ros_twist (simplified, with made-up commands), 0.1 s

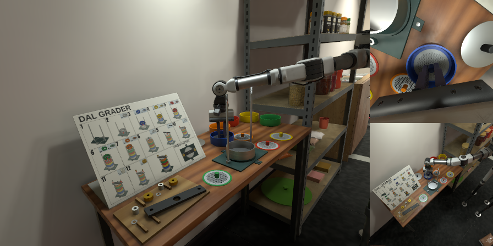R 663 558 40, -1 2 -100, 76 65 0, 15. Base. Camera 74 1286 407, 73 -62 -30, -67 -74 -9

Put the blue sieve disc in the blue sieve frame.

twist: {linear: {x: -0.001, y: 0.000, z: -0.022}, angular: {x: 0.00, y: 0.00, z: 0.00}}
gripper: {position: 0.000}
cmd_vel: {linear: {x: 0.000, y: 0.000}, angular: {z: 0.00}}
